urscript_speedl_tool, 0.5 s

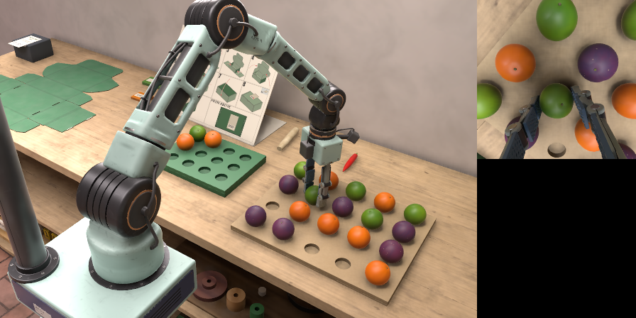R 205 798 1017, 0 100 0, 42 0 -91, 51. Base. Camera 842, 0 56 83, 100 0 0

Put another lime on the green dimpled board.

speedl(in_tool([-0.001, -0.002, -0.049, 0.00, 0.00, 0.00]), a=5)
rq_move(167)
set_base([0.000, 0.000, 0.000])
